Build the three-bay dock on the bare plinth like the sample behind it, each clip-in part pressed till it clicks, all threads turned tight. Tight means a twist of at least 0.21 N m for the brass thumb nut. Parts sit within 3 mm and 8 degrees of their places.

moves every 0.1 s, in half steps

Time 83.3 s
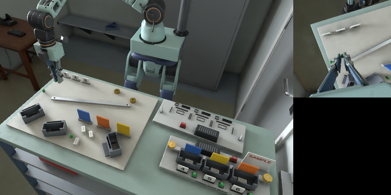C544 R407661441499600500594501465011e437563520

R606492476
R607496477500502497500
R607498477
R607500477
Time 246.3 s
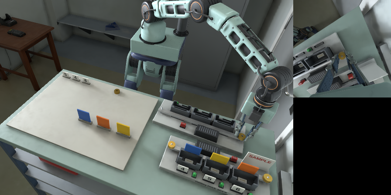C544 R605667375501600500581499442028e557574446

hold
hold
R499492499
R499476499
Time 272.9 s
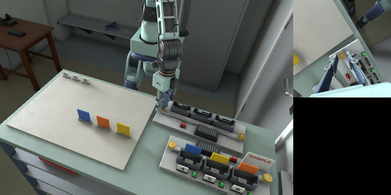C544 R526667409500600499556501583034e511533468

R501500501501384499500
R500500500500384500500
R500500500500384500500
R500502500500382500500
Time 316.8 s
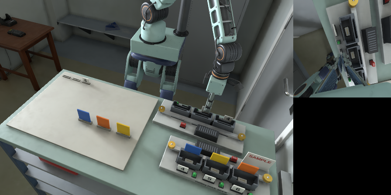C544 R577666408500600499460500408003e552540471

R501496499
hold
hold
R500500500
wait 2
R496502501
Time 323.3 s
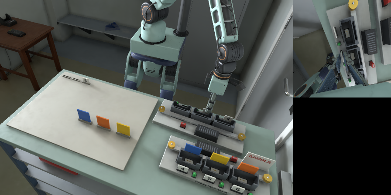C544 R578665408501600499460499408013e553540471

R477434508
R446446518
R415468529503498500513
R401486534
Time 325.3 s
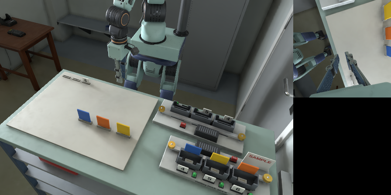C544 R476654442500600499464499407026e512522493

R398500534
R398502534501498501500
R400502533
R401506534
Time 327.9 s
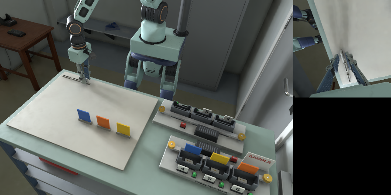C544 R431672457499600500465499406026e485535475

hold
hold
hold
hold
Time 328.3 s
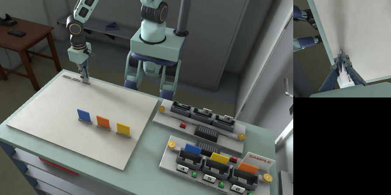C544 R431672457499600500465499406003e485535475

hold
hold
R500484500
R501466499
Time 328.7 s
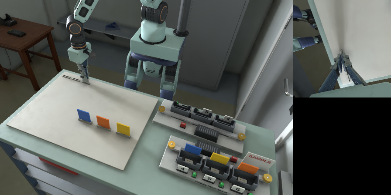C544 R431671457499600500465499406003e486534475

R510444496
R523428492
R553434484
R580452475
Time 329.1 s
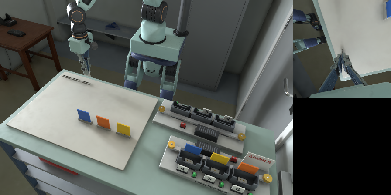C544 R437658455499600499465499406003e495528483

R595472470501502499500
R600484467
R602492466
R603498467
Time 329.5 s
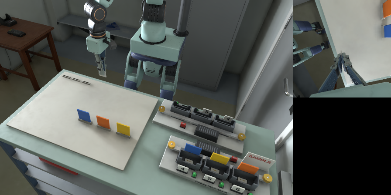C544 R458653448499600500464499407003e506523490

R603500467499502499500
R602500466
R600500467500502497500
R600500467
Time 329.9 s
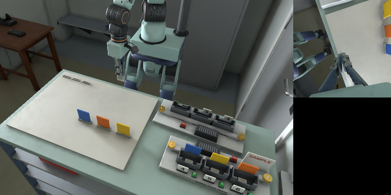C544 R480653441499600500463499407003e513521495

R600500467
R602500466499502499500
R600500467
R602500466
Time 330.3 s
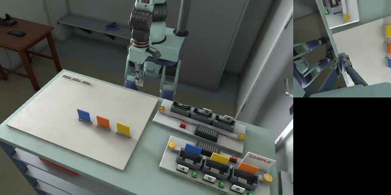C544 R502653434499600499462499407003e518521495

R602500466
R600500467500502497500
R602500466e539510480
R602500466499502499500
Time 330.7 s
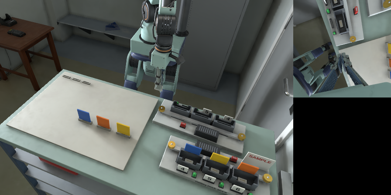C544 R525653427500600500461500408003e525523491

R602502466
R600506467
R598512467
R587520471
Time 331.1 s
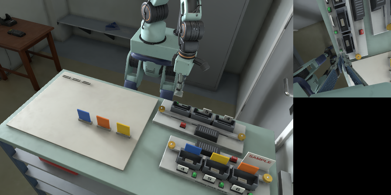C544 R547655420500600500461500408003e534527485

R559534481
R530546491
R509540498499502499500
R500528500
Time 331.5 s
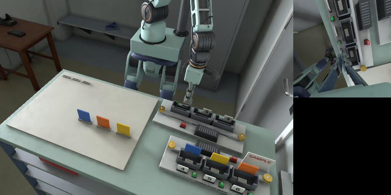C544 R555663417500600500460500408003e541531478

R499512499
hold
R500500500
hold
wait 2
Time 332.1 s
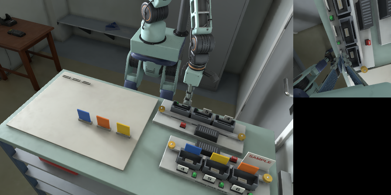C544 R555664417501600499460500408003e541532477

R499506501
R500514503500498500500
R500518503
R499516501
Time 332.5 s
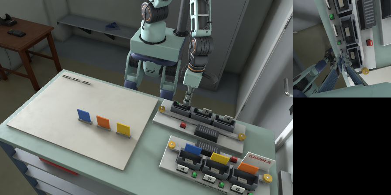C544 R555667418501600499461500408003e541533476

R499516501
R500516500
R500510500
R500504500
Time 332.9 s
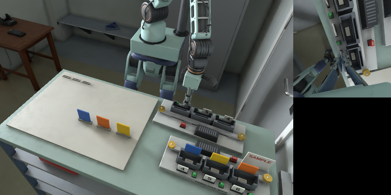C544 R555669417500600499461499408003e542534475

hold
hold
R500500500
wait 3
R500500500500500500510
R500500500500500500507
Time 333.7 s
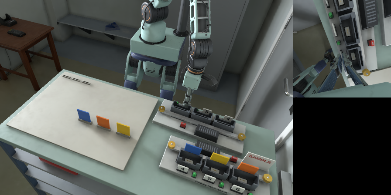C544 R555669417501600499461500408009e542534475

hold
hold
R500496500
R500482500
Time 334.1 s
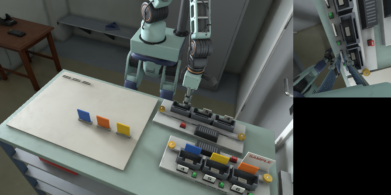C544 R555669418500600499461500408013e542534475

R497462500
R490436498
R472424493
R438440486
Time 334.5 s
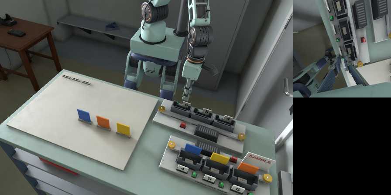C544 R551655417501600499461499408013e538529482

R407462479501500501514
R395480477
R392490477500498500500
R391496476
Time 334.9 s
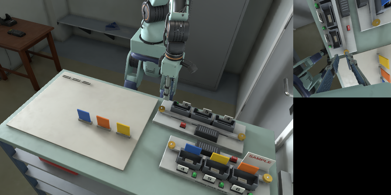C544 R528651412501600499462499408027e529527482

R391500476
R392502477
R392500477501498501500
R392500477
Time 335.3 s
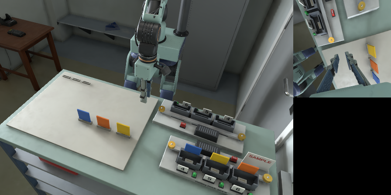C544 R504651406500600500463500407027e522529476

R393500476
R393500476499498501500
R391500476
R392502477
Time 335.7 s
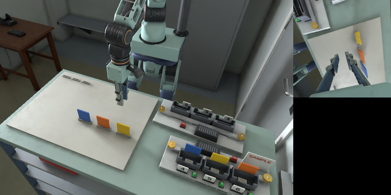C544 R481651401500600500464500407027e514533469

R393502476
R393502476500498500500
R392504477
R398510477
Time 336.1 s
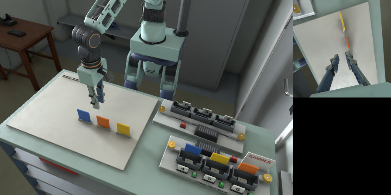C544 R457652396501600500465500406027e503540460

R410516479
R430526483
R452530490
R480528496
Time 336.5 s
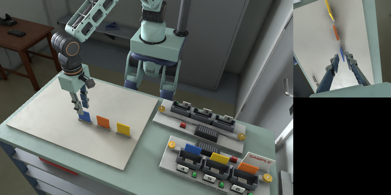C544 R444657393501600500465500406027e494548454

R497522500
hold
hold
R500500500
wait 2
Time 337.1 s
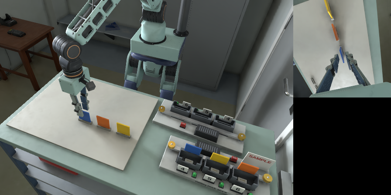C544 R444659393500600500465500406027e494549453

R500506503499498501500
R500512503
R499518501
R500522500
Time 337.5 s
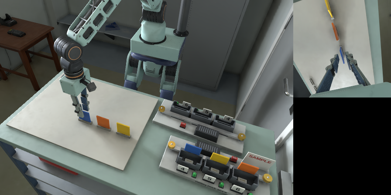C544 R444662393499600499465499406027e493549453

R500518500
R500512500
hold
hold
